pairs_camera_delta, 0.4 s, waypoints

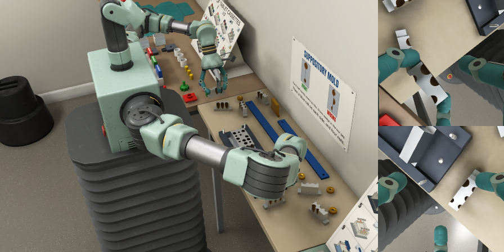R 269 179 1474, -6 48 87, 36 83 -43, 85, tips 0 -50 146, 44 25 147, -44 25 146. L 116 -153 1884, 21 95 22, 21 18 -96, 53, tips 0 31 145, 34 -15 146, -33 -15 146. Base. Camera 1164, -10 -79 -61

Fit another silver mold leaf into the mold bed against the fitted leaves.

R: position x=+1 y=+6 z=+8 grip=-6 thumb thumb_x=+0 thumb_y=+4 thumb_z=+0 index index_x=-4 index_y=-2 index_z=+0 middle middle_x=+5 middle_y=-2 middle_z=+0 | L: position x=+0 y=+0 z=+0 grip=-15 thumb thumb_x=+0 thumb_y=+0 thumb_z=+0 index index_x=-12 index_y=+2 index_z=-2 middle middle_x=+11 middle_y=+2 middle_z=-2 | base forward=+0 left=+0 turn_left=+0.0
